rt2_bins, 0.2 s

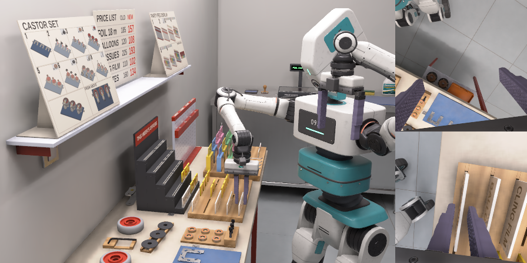R 398 -118 57, 0 0 -100, 78 -63 0, 22. L 330 300 444, 0 0 -100, 0 100 0, 128. Base. Camera 1277 1258 807, -43 -86 -27, -89 45 -1

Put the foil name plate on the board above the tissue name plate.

0 128 128 128 128 128 128 255 128 128 128 128 128 128 0 128 128 128
